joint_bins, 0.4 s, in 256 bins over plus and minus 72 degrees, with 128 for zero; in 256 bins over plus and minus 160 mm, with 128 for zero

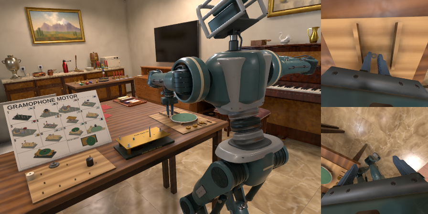R joints 112 99 -100 136 -83 101 -106, 267 -371 975, 0 0 -100, -58 -82 0, 101. L joints 86 0 -108 46 99 -73 36, 576 15 820, 1 0 -100, -17 -98 0, 19. Torso joints 362. Base. Camera -621 671 1272, 86 -42 -28, -45 -89 -6

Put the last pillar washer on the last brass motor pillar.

128 128 128 128 128 128 128 235 128 128 128 127 128 127 128 29 128 128 128 128
